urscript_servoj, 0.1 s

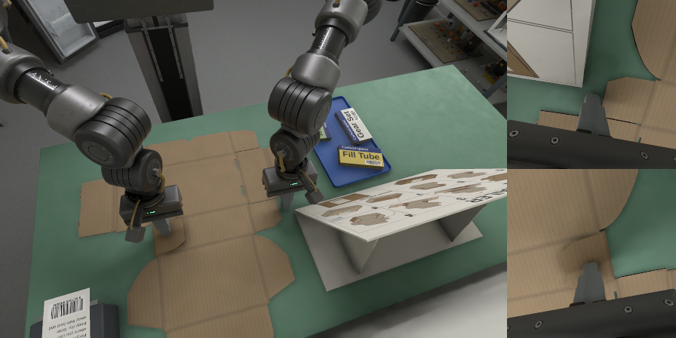R joints 90 -2 -111 58 -66 0 -27, 649 -47 21, 21 0 -98, -1 -100 0, 0. L joints 93 23 -118 74 -58 0 -37, 651 243 16, 21 0 -98, -1 -100 0, 0. Torso joints 743. Base. Camera 872 77 629, -47 16 -87, 25 97 4
servoj([1.5639, -0.0321, -1.9362, 1.0099, -1.1561, -0.0023, -0.4793]) # right
rq_move(255) # right
servoj([1.6289, 0.4009, -2.0535, 1.2996, -1.0133, 0.0076, -0.6440]) # left
rq_move(255) # left
set_torso([0.743])
set_base([0.000, 0.000, 0.0000])

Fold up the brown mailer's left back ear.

servoj([1.5492, -0.0419, -1.9474, 0.9819, -1.1421, 0.0020, -0.4938]) # right
servoj([1.6187, 0.3826, -2.0519, 1.2821, -1.0121, 0.0074, -0.6408]) # left
set_base([0.000, 0.000, -0.0002])
